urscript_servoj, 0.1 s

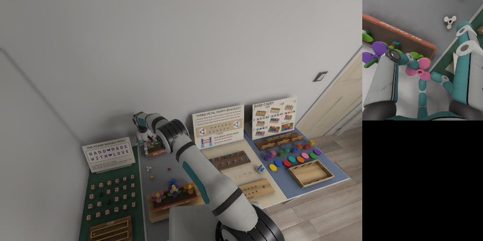R joints -34 75 50 0 55 -45, 647 395 128, 0 0 -100, 20 98 0, 35, tips 0 -25 132, 98 -32 140, 15 20 132, -15 21 132, -98 -31 140. Torso joints 824. Base. Camera 24 186 1009, 69 -4 -73, -5 -100 0
servoj([-0.5919, 1.3095, 0.8747, 0.0003, 0.9542, -0.7793])
rq_move(199)
set_thumb([0.000, -0.025, 0.132])
set_index([0.098, -0.032, 0.140])
set_middle([0.015, 0.020, 0.132])
set_ring([-0.015, 0.021, 0.132])
set_little([-0.098, -0.031, 0.140])
set_torso([0.824])
set_base([0.000, 0.000, 0.0000])

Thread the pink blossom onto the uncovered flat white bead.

servoj([-0.5919, 1.3225, 0.8643, 0.0004, 0.9509, -0.7794])
rq_move(223)
set_thumb([0.000, -0.023, 0.131])
set_index([0.099, -0.032, 0.140])
set_middle([0.014, 0.018, 0.131])
set_ring([-0.014, 0.018, 0.131])
set_little([-0.098, -0.032, 0.140])
set_base([0.000, 0.000, -0.0001])
